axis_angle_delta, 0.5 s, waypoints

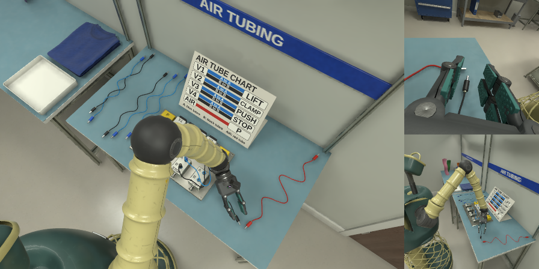R 483 -433 78, -60 -62 -50, -72 70 -1, 38. Base. Camera 255 -377 1191, 40 17 -90, 38 -93 0

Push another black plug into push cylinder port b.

position: -0.2 -0.2 -0.8; rotation: 0.66 -0.34 0.67 0.4; gripper: 3.0
base: 0.0 0.0 0.0
